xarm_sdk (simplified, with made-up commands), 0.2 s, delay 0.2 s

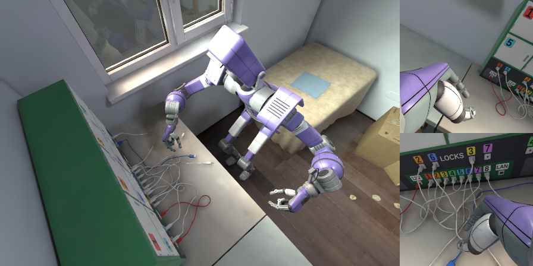R 503 -108 91, -5 65 -76, 92 -28 -29, 11, tips 15 28 125, 15 66 126, 7 43 74, -10 40 66. L 359 402 163, 42 -73 -54, -86 -50 0, 12, tips 15 -27 124, 15 -66 126, 7 -43 74, -10 -40 66. Base. Camera 674 400 1006, -30 -45 -84, -76 64 -7
right.set_servo_cartesian([502.6, -107.8, 91.0, -159.2, -35.3, 60.9])
right.set_gripper_position(99)
right.move_thumb(14.6, 28.3, 124.9)
right.move_index(15.1, 65.6, 125.5)
right.move_middle(6.5, 43.5, 74.4)
right.move_ring(-10.1, 40.1, 65.9)
left.set_servo_cartesian([358.6, 401.8, 162.6, 179.8, -57.1, -59.6])
left.set_gripper_position(109)
left.move_thumb(15.3, -27.5, 124.2)
left.move_index(15.1, -66.0, 125.7)
left.move_middle(6.6, -43.5, 74.1)
left.move_ring(-10.0, -40.3, 66.3)
base.move(0.0, 0.0, 0.0)

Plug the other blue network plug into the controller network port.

right.set_servo_cartesian([499.3, -100.0, 85.5, -163.6, -39.7, 79.9])
right.set_gripper_position(101)
right.move_thumb(14.7, 28.2, 125.0)
right.move_index(14.4, 66.1, 125.6)
right.move_middle(6.5, 43.4, 74.3)
right.move_ring(-10.1, 40.1, 66.0)
left.set_servo_cartesian([358.6, 401.9, 162.6, 179.7, -57.1, -59.4])
left.set_gripper_position(112)
left.move_thumb(15.0, -27.0, 124.9)
left.move_index(15.0, -66.4, 125.7)
left.move_middle(6.5, -43.5, 74.2)
left.move_ring(-10.0, -39.8, 66.4)
base.move(0.3, 0.1, 0.0)
